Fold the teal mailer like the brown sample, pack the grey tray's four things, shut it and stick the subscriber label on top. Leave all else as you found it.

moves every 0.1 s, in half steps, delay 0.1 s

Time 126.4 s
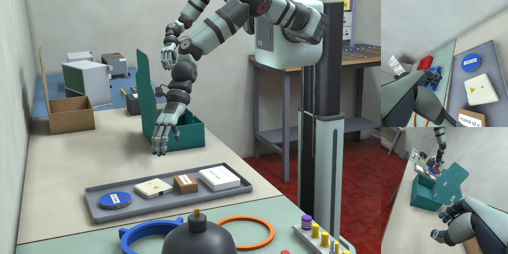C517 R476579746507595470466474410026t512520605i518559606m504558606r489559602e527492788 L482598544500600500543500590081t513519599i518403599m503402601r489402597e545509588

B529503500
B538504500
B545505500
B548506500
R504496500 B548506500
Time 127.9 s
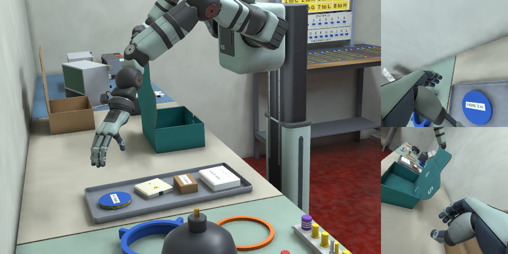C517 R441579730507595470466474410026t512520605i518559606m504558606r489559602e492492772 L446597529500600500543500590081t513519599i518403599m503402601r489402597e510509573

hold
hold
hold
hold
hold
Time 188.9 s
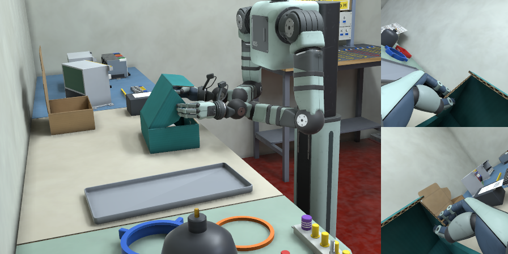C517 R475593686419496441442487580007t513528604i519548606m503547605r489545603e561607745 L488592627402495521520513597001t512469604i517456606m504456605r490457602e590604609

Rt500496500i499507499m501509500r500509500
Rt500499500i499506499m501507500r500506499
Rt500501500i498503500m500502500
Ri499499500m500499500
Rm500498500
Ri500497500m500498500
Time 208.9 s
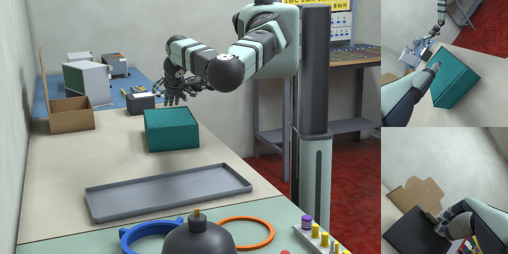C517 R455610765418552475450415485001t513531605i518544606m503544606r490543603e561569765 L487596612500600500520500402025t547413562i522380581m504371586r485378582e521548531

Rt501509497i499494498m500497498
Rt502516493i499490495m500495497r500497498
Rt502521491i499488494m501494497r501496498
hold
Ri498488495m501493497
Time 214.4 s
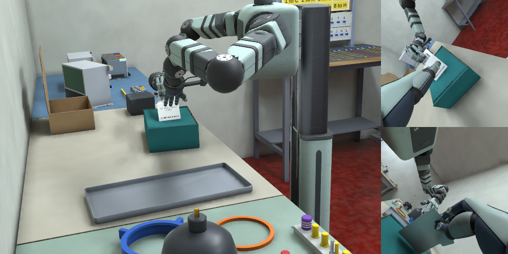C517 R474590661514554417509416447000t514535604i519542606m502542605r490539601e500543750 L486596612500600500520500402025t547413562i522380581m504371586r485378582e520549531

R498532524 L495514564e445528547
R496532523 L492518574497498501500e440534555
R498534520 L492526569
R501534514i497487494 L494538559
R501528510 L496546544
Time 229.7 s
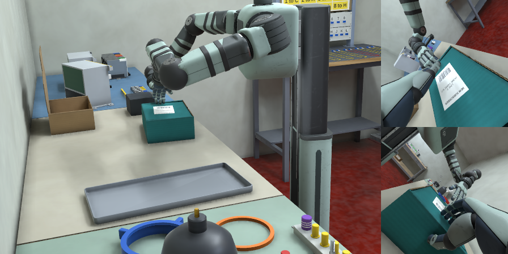C517 R465608711509584447515446417045t513510604i518567605m504568605r490564602e505537755 L472601666500600500522500402024t547413562i523379581m503374589r485378582e488556580

R499430525t500501500r500504500 L535460400e522460406
R499434530m500501500 L536464398m500499499e532466405
R499434530 L535466400e540476410
R496434530 L532466401e549472411
R497436529 L531466402m500500499e558460411
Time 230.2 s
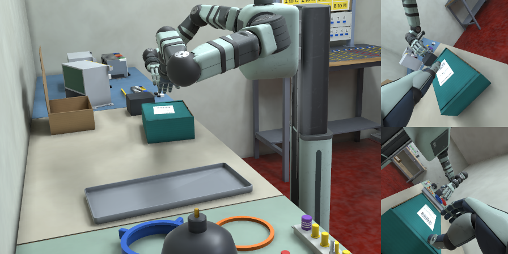C517 R464589719509585447515447417045t513511604i518567605m504568605r489568602e512527761 L481590638500600500522500402025t547413562i523379581m503371586r485378582e498547551

R498452520 L525474429m500499499e546464437
L515488467m500500499
R502496501
Lm500501501
hold
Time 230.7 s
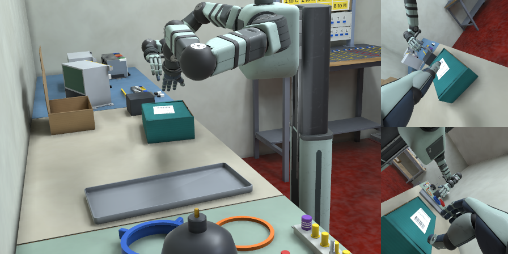C517 R463583722510584447515446417045t513511604i518567605m504568605r489568602e515526762 L484587629500600500522500402025t547413562i523379581m503371585r485378582e505542542

hold
hold
L505498496
hold
hold
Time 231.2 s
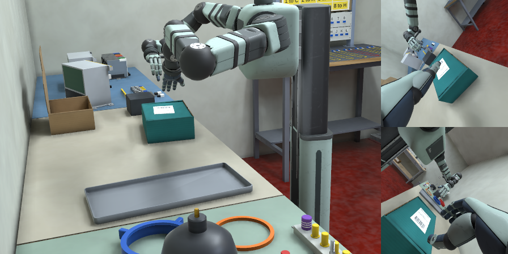C517 R464583722510584447515446417045t513511604i518567605m504568605r489568602e515526762 L485587629500600500522500402025t547413562i523379581m503371586r485378582e505542542

R504498498
hold
hold
hold
hold
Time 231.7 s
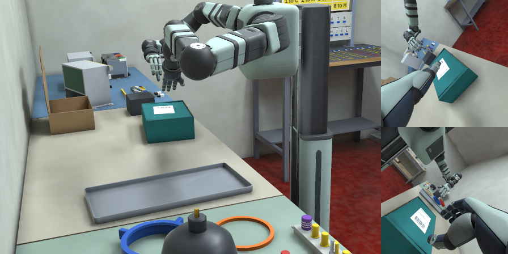C517 R464583722510584447515446417045t513511604i518567605m504568605r489568602e515526762 L485587629500600500522500402025t547413562i523379581m503371586r485378582e505542542

hold
hold
hold
hold
hold
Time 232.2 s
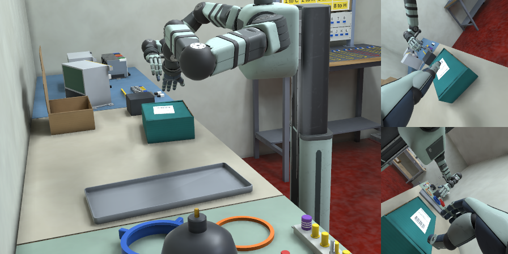C517 R464583722510584447515446417045t513511604i518567605m504568605r489568602e515526762 L485587629500600500522500402025t547413562i523379581m503371586r485378582e505542542

done
